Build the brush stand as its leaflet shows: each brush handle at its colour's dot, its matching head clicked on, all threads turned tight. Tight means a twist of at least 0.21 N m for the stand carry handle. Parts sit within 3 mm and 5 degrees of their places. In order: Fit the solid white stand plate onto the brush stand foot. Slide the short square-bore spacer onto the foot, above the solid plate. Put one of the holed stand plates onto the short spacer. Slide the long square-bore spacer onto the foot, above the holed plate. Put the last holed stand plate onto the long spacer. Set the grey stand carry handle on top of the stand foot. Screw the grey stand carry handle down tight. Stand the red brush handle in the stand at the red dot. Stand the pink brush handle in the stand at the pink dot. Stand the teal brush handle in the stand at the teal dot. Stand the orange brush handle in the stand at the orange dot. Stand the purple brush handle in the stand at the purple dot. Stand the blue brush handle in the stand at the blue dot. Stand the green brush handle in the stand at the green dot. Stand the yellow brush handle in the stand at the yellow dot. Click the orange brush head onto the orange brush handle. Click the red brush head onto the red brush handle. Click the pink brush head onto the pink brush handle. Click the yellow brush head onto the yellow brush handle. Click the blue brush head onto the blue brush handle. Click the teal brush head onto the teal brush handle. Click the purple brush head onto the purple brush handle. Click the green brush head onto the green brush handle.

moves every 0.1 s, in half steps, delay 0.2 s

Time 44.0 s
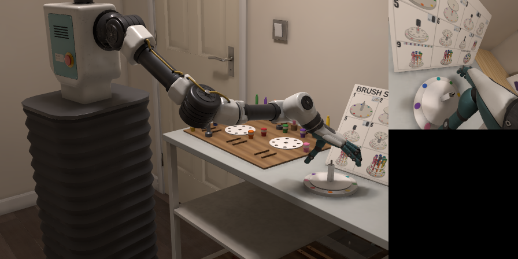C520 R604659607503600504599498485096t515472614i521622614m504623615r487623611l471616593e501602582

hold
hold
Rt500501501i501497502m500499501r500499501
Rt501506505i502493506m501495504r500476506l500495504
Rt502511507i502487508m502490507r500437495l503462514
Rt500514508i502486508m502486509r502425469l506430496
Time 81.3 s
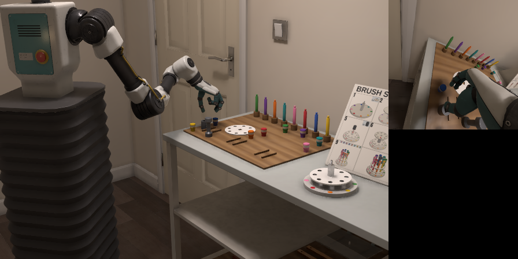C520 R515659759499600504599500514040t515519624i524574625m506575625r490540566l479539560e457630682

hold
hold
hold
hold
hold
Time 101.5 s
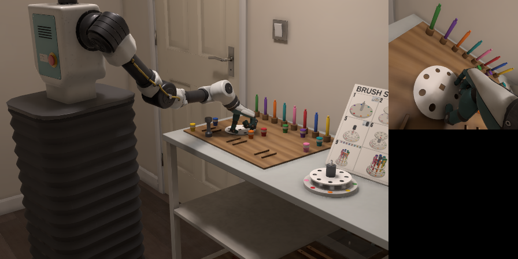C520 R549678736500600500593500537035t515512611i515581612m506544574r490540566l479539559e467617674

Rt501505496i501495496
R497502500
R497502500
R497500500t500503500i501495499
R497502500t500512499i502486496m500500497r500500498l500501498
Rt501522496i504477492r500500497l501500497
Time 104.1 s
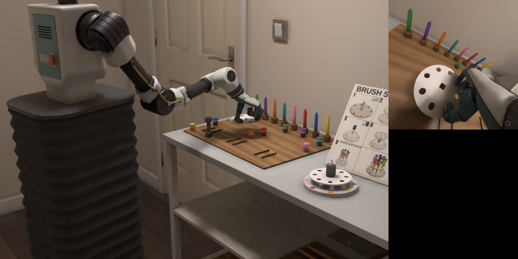C520 R555663719499600501598501520031t516515610i516578608m506545563r490542556l478542551e468623664

R536486400501530501500
R536486400501530501500
R534488401500532500500
R536486400500532500500
R534486398500530500500
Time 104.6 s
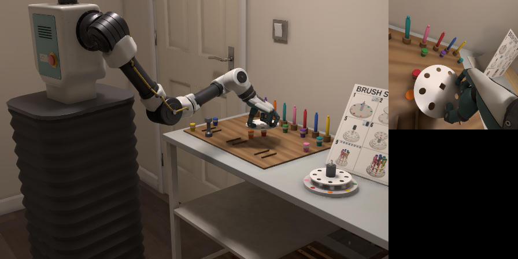C520 R565660691499600503600501490031t516515610i516578608m506545563r490542556l478542551e474627648

R534486398500530500500
R534488401501530501500
R534486401501530501500
R534486398499532501500t501526490i504477491r499501500
R534486398499532501500
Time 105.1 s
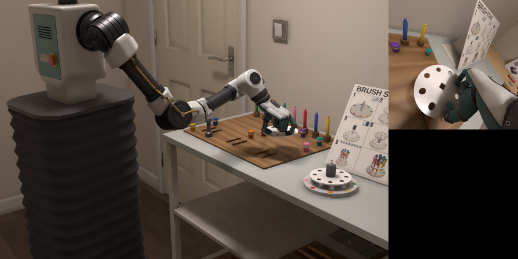C520 R575658663499600504592502462031t516515610i516578608m506545563r490542556l478542551e483624631

R536486400501530501500
R534486398501530501500
R533486400500530500500
R534486398500532500500
R534486401500532500500
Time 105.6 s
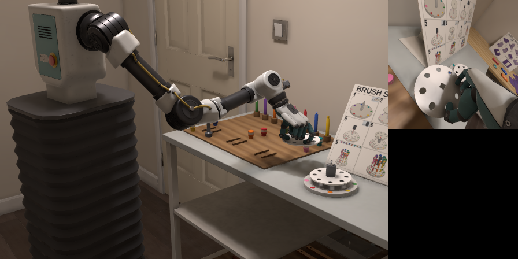C520 R584655635499600505577504437031t516516610i516579609m506545563r490543556l478542551e492617617

R533486402500530500500
R533488405500528500500
R528494415500526500500
R516510445500518500500
R504524476
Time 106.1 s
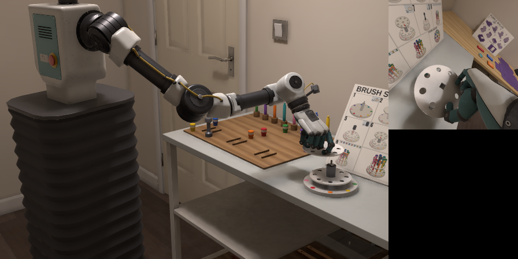C520 R594653608499600506556505417031t516516610i516579609m506545563r490543556l478542551e500606613

R499518496499502499500
hold
R496496501
hold
hold
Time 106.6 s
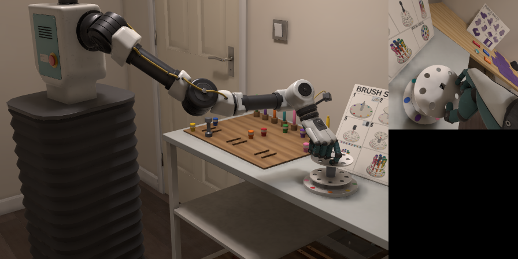C520 R596657603500600506551505414031t516516610i516579609m506545563r490543556l478542551e501606615

hold
hold
hold
hold
R494494500
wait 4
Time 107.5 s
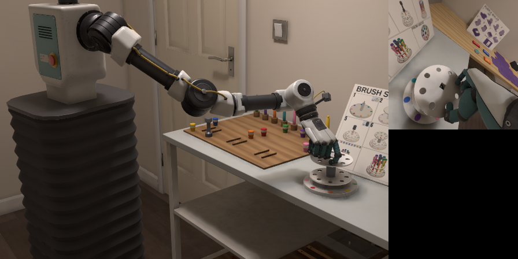C520 R596657603500600506551505414031t516516610i516579609m506545563r490543556l478542551e501606614

R497496500500498497500
R497500503499496496500
R497504503499498496500
R496506501
R496506499499500499500
R497506500
R496506501
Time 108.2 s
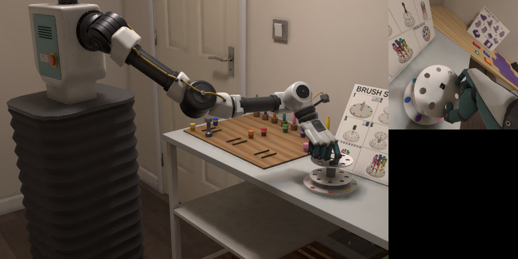C520 R596659603502600505552503415031t516516610i516579609m506545563r490543556l478542551e500607614

R496506501
R497506500
R497506500
R496504499
hold
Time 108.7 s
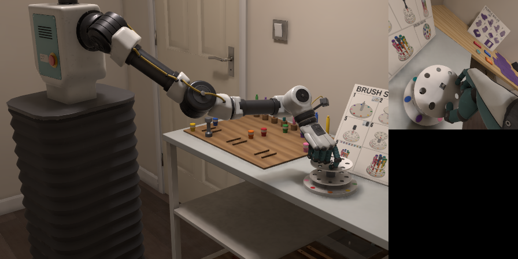C520 R596662603502600505553503415031t516516610i516579609m506545563r490543556l478542551e500607616

hold
R496496499500498500500
R496496499499496501500
R497496500499496501500
R497496500500496503500
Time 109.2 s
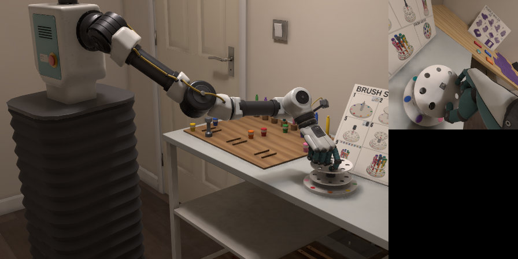C520 R596663603502600504554503416031t516516610i516579609m506545563r490543556l478542551e500607615

Rt500525489i504476491
hold
hold
hold
Rt500513496i502486497
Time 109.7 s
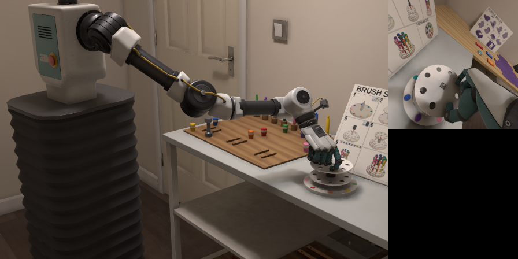C520 R596663603501600504555503417030t516517609i515579610m506545563r490543556l478542551e500607616

Rt500499500i500499500
Rt500499502i500501502
hold
Rt499500502
R496492501t500500501
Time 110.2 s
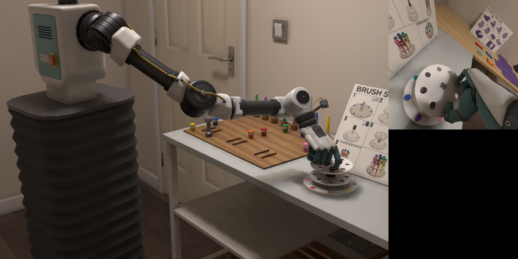C520 R596663603500600504555503417032t516516610i515580611m506545563r490543556l478542551e500607616

R496484501
R494472500
R494464500t500500499i500500501m500500501r500500501l500500501
R497464500t500498499i500501501m500499505r500499502l501498503
R497476500t500497500m500499506r500498506l501497504
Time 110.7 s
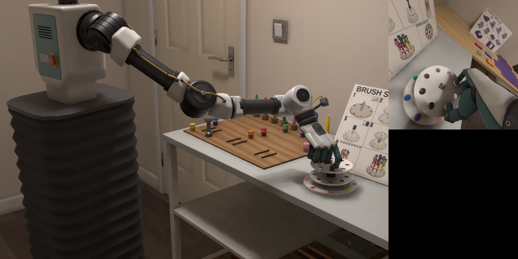C520 R596659603501600504555503417032t516516612i515581612m506545563r490543556l478542551e500607613

Rm500500506r500499504l500499504
Rm500500506l500499502
Rm500500505r500500502l500500502
Rt499499500m500499504
Rt500497503i500503504m500499506r500500502l500500503
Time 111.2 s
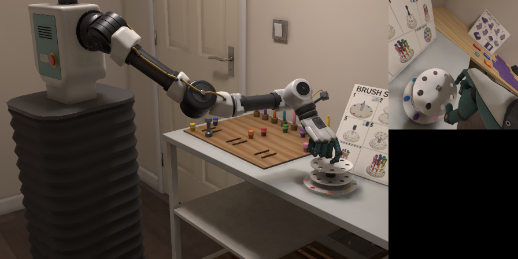C520 R596656603500600504555503417035t516513612i515582613m506544571r490541561l478540556e500606612

Rt501491509i502511510m499503522r500500502l501500502
Rt501483511i505519511m499525542r500500502
Rt498481508i505517507m500549544r500500502l501500501
Rt500486503i506511502m501558528
Rt501492500i504505500m501537509r500499501
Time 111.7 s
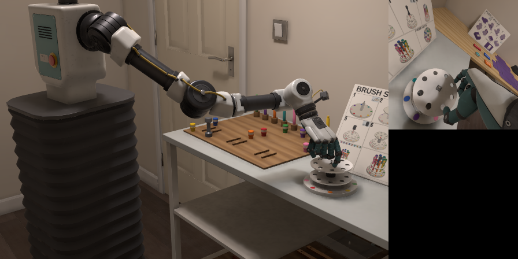C520 R596656603500600504555503417062t516500622i518598624m505555608r490541564l479539559e500606612

Rt500496500m501519501
hold
Ri501501500m500504500
hold
R496494501t500505502i500494501m500495500
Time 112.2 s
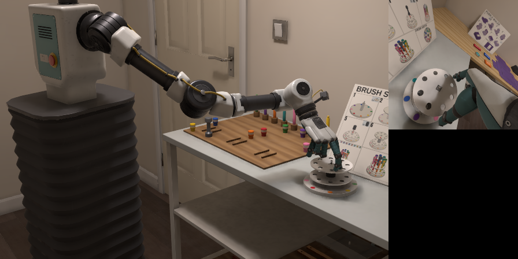C520 R596656603500600504555503417096t515488623i524605624m506606626r490540566l479539559e500606612

R487484510499494499500t500512501i500486501m500488499
R477474520499488499500t500511501i500486501m500489500
R462480535500478500500t500512501i500489500m500489500
R450490549500468500500t500507499i500489500m500488500
R446496554500464500500t500505499i500489500m500488500
R446496556500464500500t500508499i500490500m500488500
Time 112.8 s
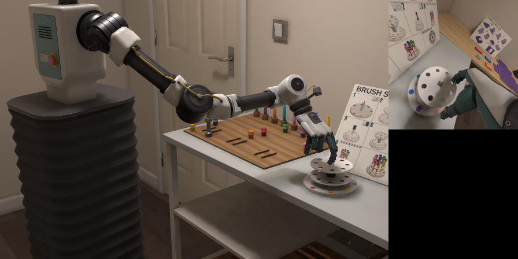C520 R591653609501600504565502424073t515502626i524589626m506592625r490540566l479539559e494611603

R448496558500464500500t500510500i500496500m500489500
R448496558500462500500t500510500i500495500m500495500
R448496555500462500500t500499500i500498500m500499500
R448496555501464501500t500511499i500491499m500494499r500500499l500500499
R449496556501464501500t500504500i500498500m500498500r500500501l500500501
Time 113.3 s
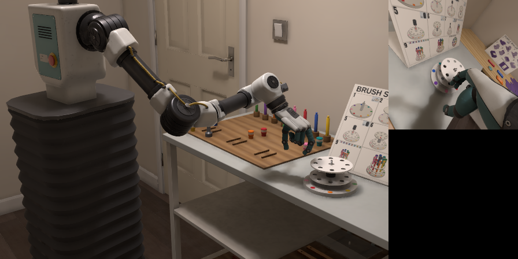C520 R577653624500600503587501451048t515514625i524577626m506576625r490540566l479539559e485614592

R449498556500464500500r500500501
R449498556500464500500t500501500r500500501
R449496556500464500500t500501500i500501500
R449496559500464500500
R449498559500464500500
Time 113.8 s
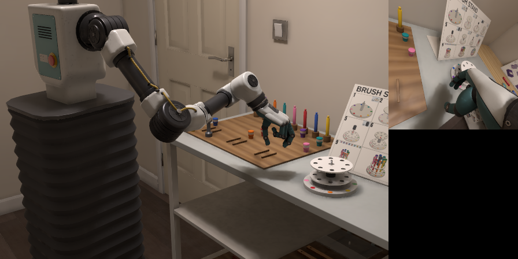C520 R563652640499600502599501484041t515519625i524574626m506574625r490540566l478539560e478617589

R452498559500464500500
R455498559500464500500
R456496561500464500500
R456496561500466500500
R457496565501464499500
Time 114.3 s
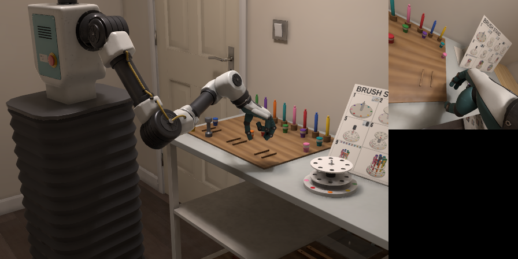C520 R550652655499600502598501518040t515519625i524574626m506574625r490540566l478539560e471625596

R459498566501464499500
R460498565500464500500
R460496565500464500500
R463496565500464500500
R465496569500464500500
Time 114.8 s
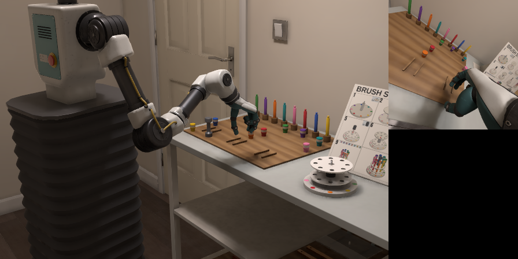C520 R539652673499600501587500550040t515519625i524574626m506574625r490540566l478539560e463633611

R466498568500464500500
R466498568500464500500
R466496568500464500500
R465496569499464499500
R466496568499466499500
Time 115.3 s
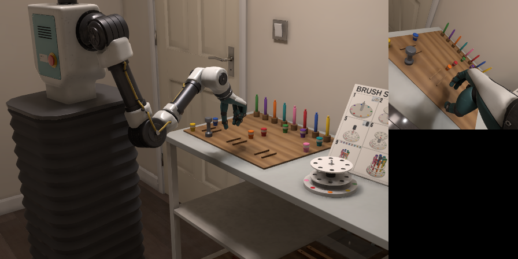C520 R530652691499600501565500576040t515519625i524574626m506574625r490540566l478539560e458637630

R466496568500464500500
R466496568500464500500
R466498568500464500500
R466496568501464499500
R466496568501464499500
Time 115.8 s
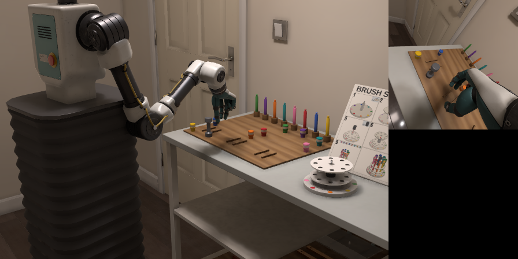C520 R522652710500600500536501593040t515519625i524574626m506574625r490540566l478539560e455634649

R466496565500466500500
R470498558500470500500
R477504542500478500500
R484510524500488500500
R493506510501494499500
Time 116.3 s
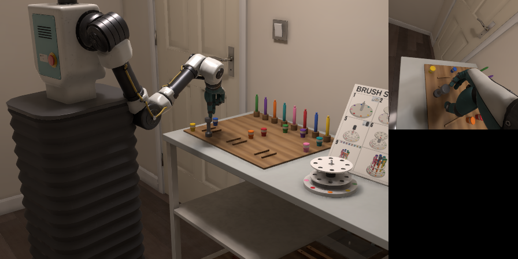C520 R514652727500600499505501600040t515519625i524574626m506574625r490540566l478539560e454630662

hold
R497498500500500500500
hold
R497498500
R496508499
R496520496
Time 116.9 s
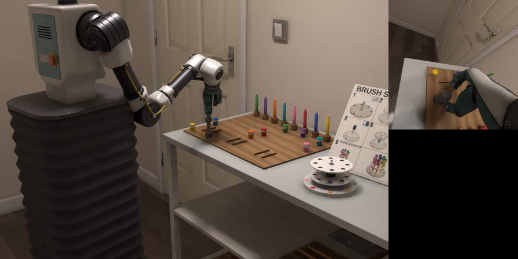C520 R513654729500600500501500600040t515519625i524574626m506574625r490540566l478539560e454629663

R496524496
R497518500
R497510500
hold
hold
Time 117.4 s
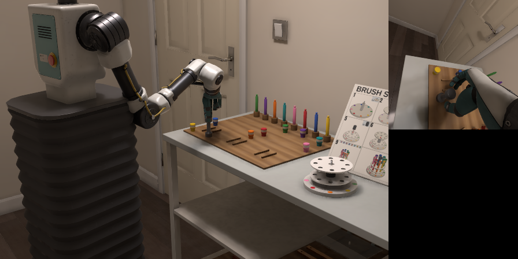C520 R512659729500600500501500600040t515519625i524574626m506575625r490540566l478539560e453630661

hold
Rt500505500i500494500m500495500
hold
Rt500505500i500494500m500495500
Rt500505500i500494500m500495500
Rt500504500i500494500m500495500
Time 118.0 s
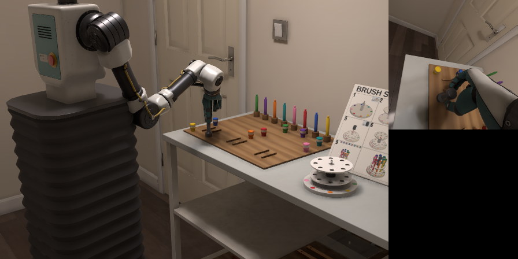C520 R512660729500600500501500600030t515524625i524568626m506570625r490540566l478539560e453630661

Rt500504500i500494500m500495500
Rt500499500i500499500m500495500
R497494500t500503499i500497499m500499499
R503478497500498500500t501512497i499494498m500497498r500500498l500500498
R513462490500494500500t502520495i499490497m500494497r500500497l501500497
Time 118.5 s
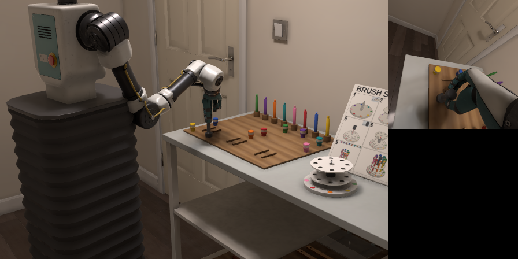C520 R512659729500600499501501600025t515524625i524564626m506564626r490540566l478539560e453630661

R540462475500488500500t502521494i498489497m500492497
R564468459501480501500r500500497l501501497
R575474451501478501500t502520494i498488496m500491497r500500497
R574474452500478500500t502521494l500500498
R562476461500480500500t502522493i498487496m499490496r500500497l500500498
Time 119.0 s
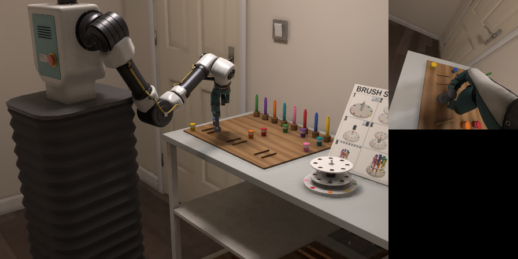C520 R525651721500600500488500599022t515527624i524564626m506565625r490540562l479540556e470627654

R548480469501484499500l500500498
R527486482501490499500r500501497l500501498
hold
Rr500501498l500501498
R497498500
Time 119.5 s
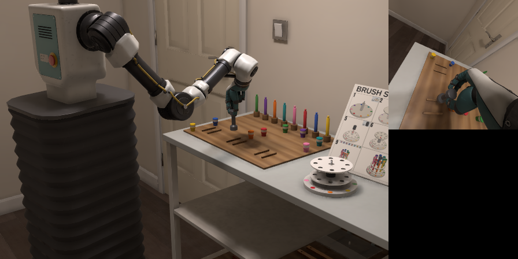C520 R536648714500600501476499597021t515527624i525564626m506564625r490541558l478541553e482622649

hold
Rr500501499l500501499 B501494494
B503483484
B505471474
Rr499501499 B507461465
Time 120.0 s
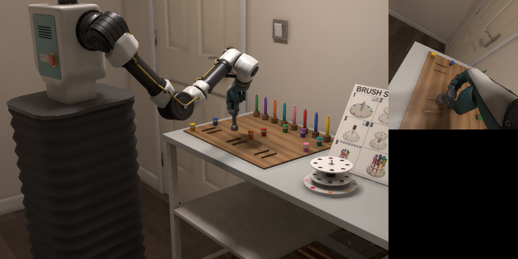C520 R539648710500600500478500598021t515527624i525564626m506564625r490542557l478542551e485622645

B508454458
B509449452
B509446450
B508446450
R493494501 B508449453
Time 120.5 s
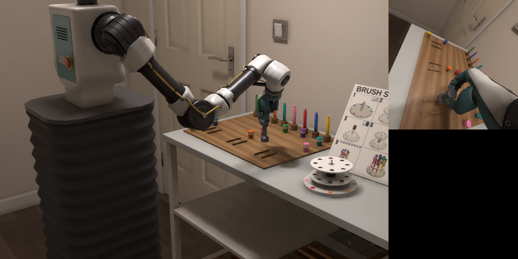C520 R568648669500600501494499600021t515527624i525564626m506564625r489542556l478542551e502622615

B507455458
B506463466
B505474476
B503485485
hold
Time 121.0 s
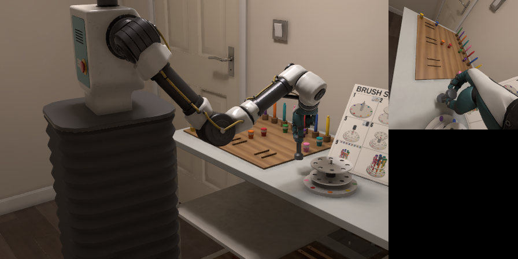C520 R585648630500600501509499600021t515527624i525564626m506564625r489542556l478542551e512622587

hold
hold
hold
hold
hold
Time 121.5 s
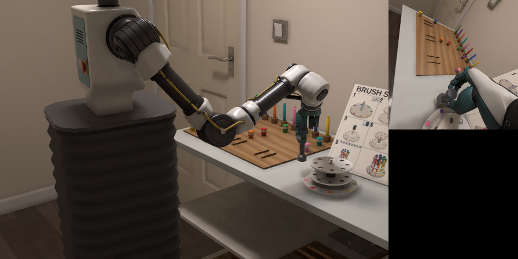C520 R585648629500600500510500600021t515527624i525564626m506564625r489542556l478542551e513622586

hold
hold
hold
hold
R499474499
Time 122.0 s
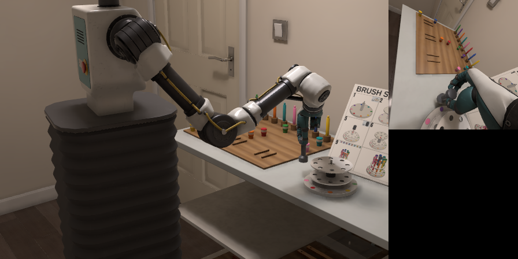C520 R586648628500600501510499600021t515527624i525564626m506564625r489542556l478542551e513622585

R503452494500498500500
R518442476500492500500t503522493i497486495r500501500
R535444456500484500500
R550456439500478500500
R552472434500476500500
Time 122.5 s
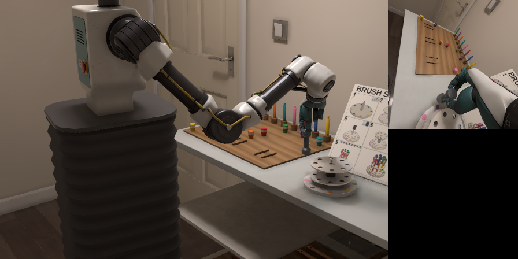C520 R590638623500600500503500600021t515527624i524564626m506564625r490543556l478542551e520616582

R552482434499476499500
R544490445499478499500
R524506468
R507520487500496500500
R499518499499498499500
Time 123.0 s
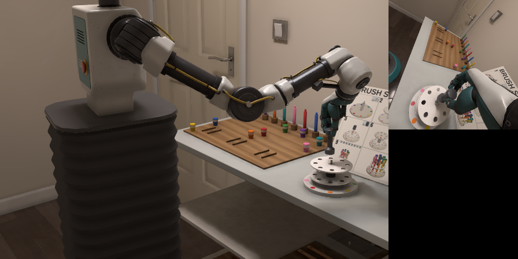C520 R603635608500600500484500599021t515527624i524563626m506564625r490543556l478542551e532600579

hold
hold
R497496500
R497496500
hold
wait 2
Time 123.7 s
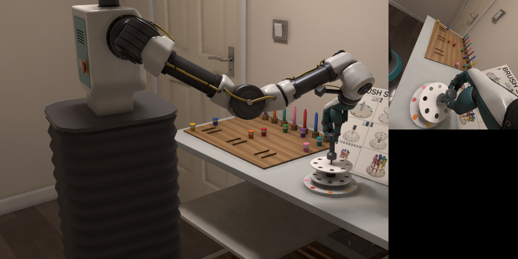C520 R603638607500600500484500599021t515527624i524563626m506564625r490543556l478542551e532600579

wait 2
R497500500
R497504500501500501500
R497504500
R497504500
R496506501
R496506501
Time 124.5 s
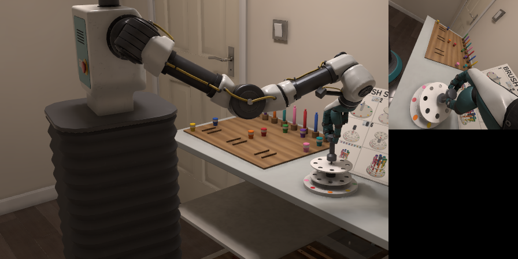C520 R603639607500600501484499599021t515527624i524563626m506564625r490543556l478542551e533600579

R496506501
R496504501
R496502501
hold
R494494500
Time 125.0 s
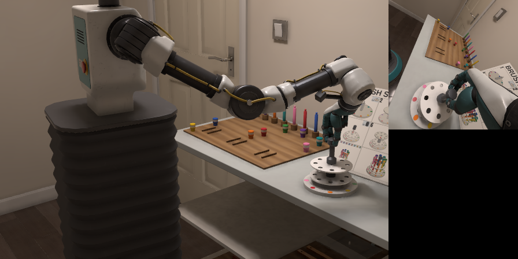C520 R603642607500600501484499599021t515527624i524563626m505564625r490543556l478542551e532600579

hold
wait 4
R496496499497534500500
R494496500499568501500
R494496500500584500500
R497496500500594500500
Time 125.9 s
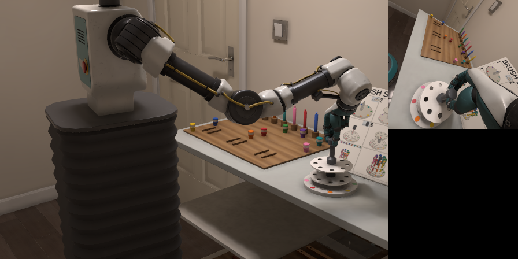C520 R603642607499600500508501600021t514527624i524563626m505564625r490543556l478542551e527607575

R496496501500602500500
R496496501499608499500
R497496500499610499500
R497496500499610499500
R497498500499612499500
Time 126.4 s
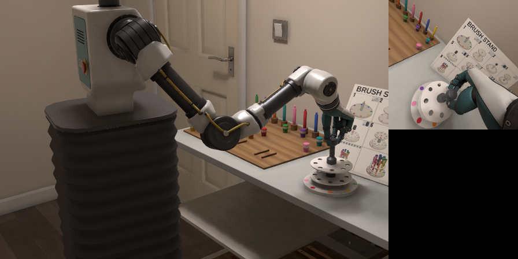C520 R604642607499600500586500551021t514528624i524564626m505565625r490543556l478542551e512623577

R497498500499612501500
R497498500499612501500
R497498500497610500500
R497498500497610500500
R497498500499612501500
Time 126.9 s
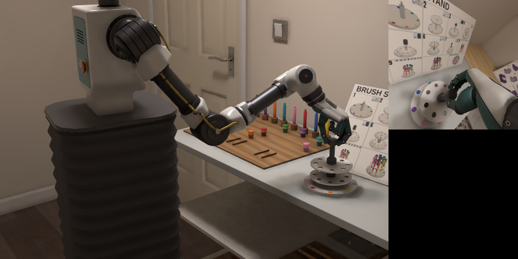C520 R604642607500600501588501452021t515528624i524564626m505564625r490543556l478542551e509622600

R497498500499608501500
R497496500497596500500
R497498500499586501500t504522493m501491497
R496498499500564500500
R496496499500532500500
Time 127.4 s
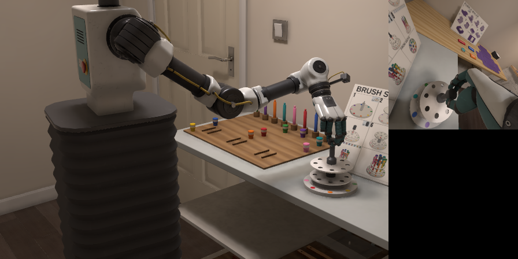C520 R604642607500600500513500401021t515527624i524563626m506564625r490543556l478542551e523603611

hold
hold
Rt502517496i498489497m499494498
R497498500500496500500t501506499i499496499m500498499
R497498500500468500500t500499500i500501500m500501500
R497498500500438500500t500497500i500503500m501503500
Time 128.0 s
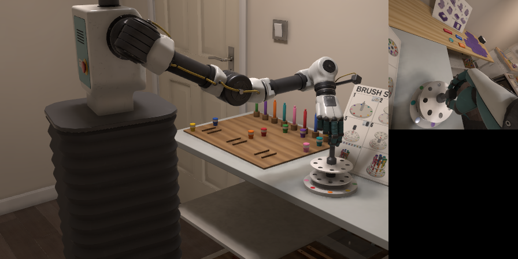C520 R604642607500600500500500400022t516527625i524564626m506564625r490543556l478542551e526599612

R496498501500420497500t500496500i500505500m500505500
R496498501501404499500t499495500i500507500m500507500r500498503l501498503
R496496501500394500500t499498500m500504500r500499503l501497504
R497496500499390499500i500503500m500502500r500498507l500499503
R497496500499390499500t499501500r500500504l500499502
